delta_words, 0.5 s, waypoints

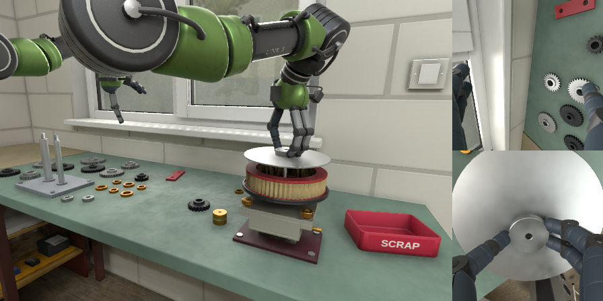R 135 106 536, 0 100 0, 43 0 -90, 37, tips 0 -27 144, 12 27 146, -12 27 146. L -347 27 915, 28 72 63, -32 69 -65, 126, tips 0 75 145, 12 -74 147, -12 -74 147. Base. Camera 315, 0 21 98, 100 -2 0

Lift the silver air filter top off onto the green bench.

R left 158 down 2 away 37 ccw 4 close 15t500521493i500484496m500483495 L left 1 B500500500
